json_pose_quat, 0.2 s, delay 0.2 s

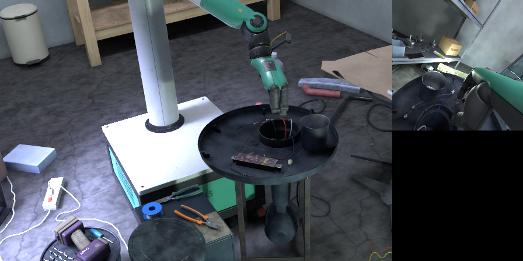R 440 186 550, 11 0 -99, 96 -27 10, 3, tips 25 42 133, 27 75 135, 9 54 93. Camera 1606 -486 1303, -81 29 -51, 39 91 -11
{"arm": {"position": [0.440, 0.186, 0.550], "rotation": [0.034, 0.797, 0.602, 0.042], "gripper": 0.003, "thumb": [0.025, 0.042, 0.133], "index": [0.027, 0.075, 0.135], "middle": [0.009, 0.054, 0.093]}}

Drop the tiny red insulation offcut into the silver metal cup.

{"arm": {"position": [0.373, 0.130, 0.511], "rotation": [0.001, 0.723, 0.691, 0.007], "thumb": [0.024, 0.042, 0.133], "index": [0.026, 0.075, 0.135]}}
